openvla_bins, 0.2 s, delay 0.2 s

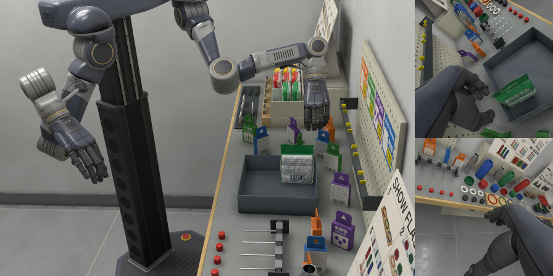R -299 74 1173, 8 88 47, 76 25 -60, 96, tips 15 -12 123, 21 106 124, 4 106 125, -13 107 122, -28 104 102. L 328 -46 1491, 9 84 53, 15 -54 83, 26, tips 15 -26 124, 21 -67 125, 4 -67 125, -12 -68 121, -27 -69 109. Base. Camera 1708, -9 -87 -48

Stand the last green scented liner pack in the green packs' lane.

128 128 128 128 128 128 255 128 128 128 128 128 128 128 128 128 128 128 128 128 128 128 128 128 128 128 128 128 69 128 128 128 128 128 128 128 128 128 128 128 128 128 128 128 128 128 128
